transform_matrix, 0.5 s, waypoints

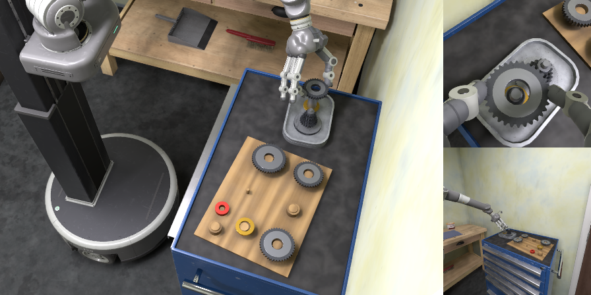R 783 96 120, 41 -51 -76, -76 -65 3, 67, tips 0 -46 176, 30 97 176, 0 44 178, -30 94 177. Base. Camera 739 -867 1210, -13 52 -84, 97 25 0
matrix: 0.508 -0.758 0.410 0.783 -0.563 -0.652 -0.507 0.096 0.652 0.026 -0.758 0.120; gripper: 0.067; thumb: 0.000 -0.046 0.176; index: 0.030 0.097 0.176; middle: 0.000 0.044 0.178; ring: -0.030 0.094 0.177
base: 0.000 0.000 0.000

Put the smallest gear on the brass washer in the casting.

matrix: 0.514 -0.752 0.413 0.784 -0.564 -0.659 -0.497 0.097 0.646 0.022 -0.763 0.100; gripper: 0.052; thumb: 0.000 -0.022 0.170; middle: 0.000 0.006 0.167
